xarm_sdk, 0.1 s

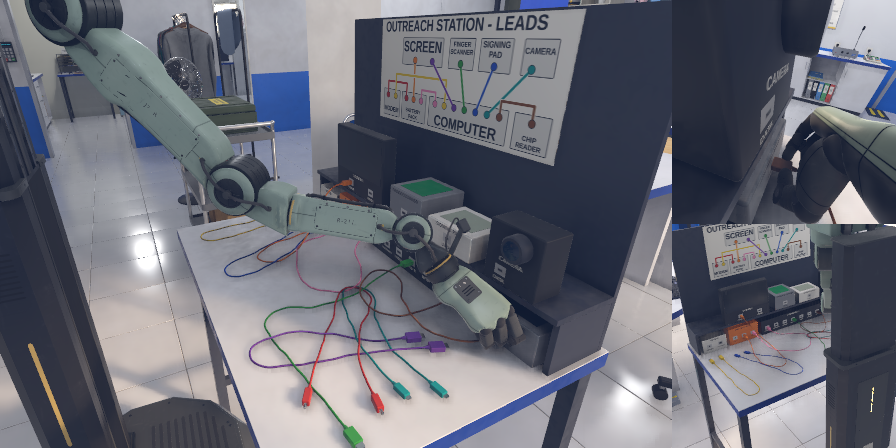R 702 -466 34, 45 0 -89, 5 -100 3, 4, tips 19 39 128, 24 71 131, 8 55 76, -14 52 67. Camera 172 -937 566, 35 84 -42, 92 -39 -1
arm.set_servo_cartesian([702.3, -466.1, 34.5, 177.9, -26.9, 4.1])
arm.set_gripper_position(32)
arm.move_thumb(18.9, 39.5, 127.9)
arm.move_index(24.0, 71.2, 130.9)
arm.move_middle(8.3, 54.6, 75.8)
arm.move_ring(-13.6, 51.7, 67.2)

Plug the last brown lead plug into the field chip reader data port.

arm.set_servo_cartesian([705.7, -464.3, 34.3, 177.8, -26.8, 4.5])
arm.set_gripper_position(0)
arm.move_thumb(24.5, 60.5, 116.7)
arm.move_index(29.0, 49.1, 116.7)
arm.move_middle(8.3, 54.6, 75.9)
arm.move_ring(-13.6, 51.6, 67.1)
